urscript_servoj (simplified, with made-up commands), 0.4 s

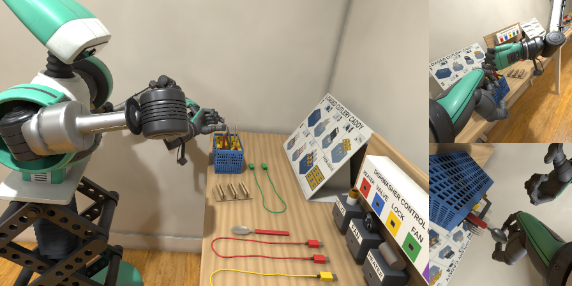R joints 114 13 -124 113 -22 -67 37, 543 112 197, 99 -2 14, 1 100 1, 16, tips 17 25 107, 17 67 108, 6 45 63, -10 43 56, -22 42 51. L joints 2 45 19 129 91 -71 -11, 413 203 139, 7 -49 -87, -73 57 -38, 19, tips 16 -23 107, 17 -71 108, 6 -43 74, -10 -41 66, -21 -40 59. Torso joints 232. Base. Camera 342 -846 583, 15 89 -43, 99 -13 7
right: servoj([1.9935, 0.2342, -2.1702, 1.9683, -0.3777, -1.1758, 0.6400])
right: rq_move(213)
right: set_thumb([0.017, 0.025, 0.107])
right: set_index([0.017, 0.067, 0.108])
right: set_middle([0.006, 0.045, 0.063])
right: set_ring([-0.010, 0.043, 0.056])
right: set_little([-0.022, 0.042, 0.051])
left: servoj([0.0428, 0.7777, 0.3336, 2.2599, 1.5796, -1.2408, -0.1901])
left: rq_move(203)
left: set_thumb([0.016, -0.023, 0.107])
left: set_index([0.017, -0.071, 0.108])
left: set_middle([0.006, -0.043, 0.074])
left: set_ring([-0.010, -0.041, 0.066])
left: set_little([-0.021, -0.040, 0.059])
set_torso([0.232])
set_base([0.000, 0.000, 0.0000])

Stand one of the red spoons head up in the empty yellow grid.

right: servoj([1.8543, 0.2339, -2.1703, 1.9117, -0.4881, -1.1895, 0.6204])
right: rq_move(253)
right: set_thumb([0.017, 0.031, 0.105])
right: set_index([0.018, 0.060, 0.105])
right: set_ring([-0.010, 0.042, 0.056])
right: set_little([-0.021, 0.042, 0.051])
left: servoj([0.0424, 0.7779, 0.3355, 2.2612, 1.5806, -1.2414, -0.1891])
left: set_thumb([0.016, -0.023, 0.106])
left: set_ring([-0.010, -0.041, 0.065])
